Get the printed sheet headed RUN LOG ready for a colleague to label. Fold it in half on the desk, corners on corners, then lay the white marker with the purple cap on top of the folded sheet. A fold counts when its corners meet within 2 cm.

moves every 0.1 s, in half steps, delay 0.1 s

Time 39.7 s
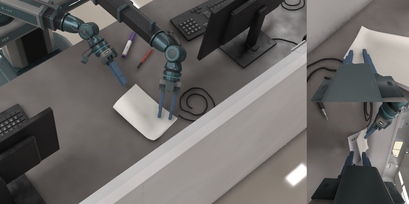C558 R483892514562543435524410463026e421865565 L522904486487563424401500517030e514865551

R475474437487488498500
R475482434492490499500
R490490434494492500500
R507498438498492501500
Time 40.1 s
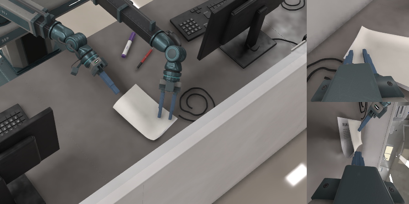C558 R479888500568537437525407472000e416865553 L522904486487563424401500517030e514865551

R513512454505496506500
R509524474509500511500
R501526489510500512500
R496526498509500511500
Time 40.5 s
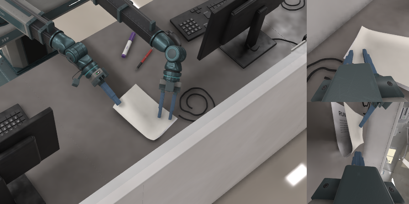C558 R481893493567544440531410468000e419865545 L522904486487563423401500517030e514865551

R494524502509500511500
R494524502509500511500
R494522500509500511500
R497522500509500511500
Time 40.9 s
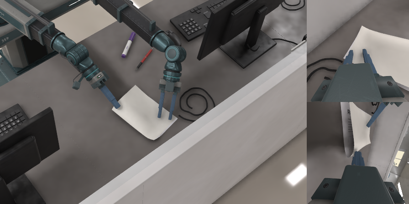C558 R480898493563553444538415462000e420865543 L522904486487563423401500517030e514865551

R497524500510500512500
R497522500509500511500
R497512500508500506500
hold
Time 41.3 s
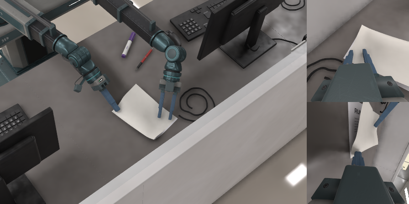C558 R480903493560560447543420458000e422865541 L522904486487563423401500517030e514865551

hold
hold
hold
R497480503493502492500
R494462508490502482500
